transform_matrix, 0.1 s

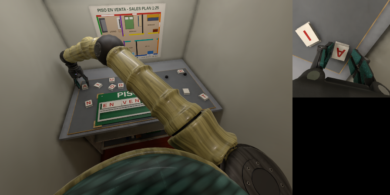R 957 136 46, 0 -1 -100, 4 100 -1, 57. Head -25 48. Camera 122 -33 649, 61 -28 -74, -42 -91 0
matrix: -0.999 0.038 -0.003 0.957 0.038 0.999 -0.008 0.136 0.003 -0.008 -1.000 0.046; gripper: 0.057
head: -0.436 0.839

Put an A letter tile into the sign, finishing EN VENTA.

matrix: -0.999 0.038 -0.003 0.959 0.038 0.999 -0.008 0.133 0.003 -0.008 -1.000 0.044
